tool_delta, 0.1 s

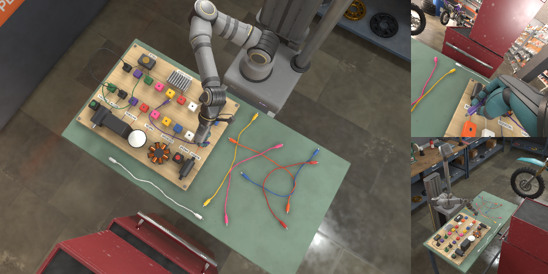R 5 1045 227, 19 96 -20, -68 -2 -73, 0, tips -2 32 102, 16 37 103, 6 38 53. Base. Camera 1159, 0 97 24, 100 0 0

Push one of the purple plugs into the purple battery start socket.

R568488519502524500500t515518495i501488493m500500500 B500500500
